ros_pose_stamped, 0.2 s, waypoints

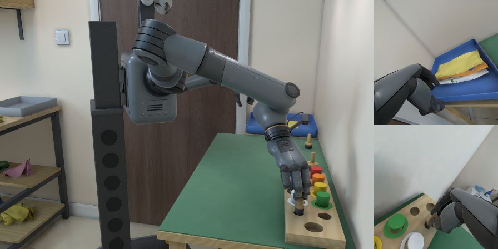R 309 -633 841, 16 -12 -98, -25 -97 7, 5, tips 17 36 124, 25 59 125, 6 55 125, -13 42 59. L 571 244 876, 17 -1 -99, -99 4 -17, 37, tips 17 -20 124, 26 -73 125, 6 -73 125, -15 -73 121. Base. Camera -157 -1297 1220, 26 93 -26, 96 -27 -1
right_pose: {position: {x: 0.3091, y: -0.6332, z: 0.8411}, orientation: {x: 0.987, y: -0.123, z: 0.089, w: 0.047}}
right_gripper: {position: 0.0047}
right_thumb: {thumb_x: 0.0174, thumb_y: 0.0357, thumb_z: 0.1237}
right_index: {index_x: 0.0246, index_y: 0.0589, index_z: 0.1248}
right_middle: {middle_x: 0.0056, middle_y: 0.0550, middle_z: 0.1245}
right_ring: {ring_x: -0.0134, ring_y: 0.0419, ring_z: 0.0586}
left_pose: {position: {x: 0.5705, y: 0.2440, z: 0.8759}, orientation: {x: -0.689, y: 0.720, z: -0.059, w: 0.058}}
left_gripper: {position: 0.0366}
left_thumb: {thumb_x: 0.0168, thumb_y: -0.0202, thumb_z: 0.1237}
left_index: {index_x: 0.0259, index_y: -0.0732, index_z: 0.1248}
left_middle: {middle_x: 0.0056, middle_y: -0.0735, middle_z: 0.1247}
left_ring: {ring_x: -0.0149, ring_y: -0.0734, ring_z: 0.1210}
base: {forward: 0.0000, left: 0.0000, turn_left: 0.000}

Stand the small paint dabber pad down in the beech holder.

right_pose: {position: {x: 0.3092, y: -0.6333, z: 0.8389}, orientation: {x: 0.987, y: -0.123, z: 0.091, w: 0.047}}
right_gripper: {position: 0.0000}
right_thumb: {thumb_x: 0.0190, thumb_y: 0.0411, thumb_z: 0.1223}
right_index: {index_x: 0.0236, index_y: 0.0530, index_z: 0.1224}
right_middle: {middle_x: 0.0056, middle_y: 0.0543, middle_z: 0.1243}
right_ring: {ring_x: -0.0136, ring_y: 0.0419, ring_z: 0.0587}
left_pose: {position: {x: 0.5706, y: 0.2438, z: 0.8761}, orientation: {x: -0.687, y: 0.722, z: -0.059, w: 0.058}}
left_gripper: {position: 0.0368}
left_thumb: {thumb_x: 0.0169, thumb_y: -0.0200, thumb_z: 0.1238}
left_index: {index_x: 0.0263, index_y: -0.0732, index_z: 0.1248}
left_middle: {middle_x: 0.0056, middle_y: -0.0736, middle_z: 0.1247}
left_ring: {ring_x: -0.0153, ring_y: -0.0734, ring_z: 0.1210}
base: {forward: 0.0000, left: 0.0000, turn_left: 0.001}
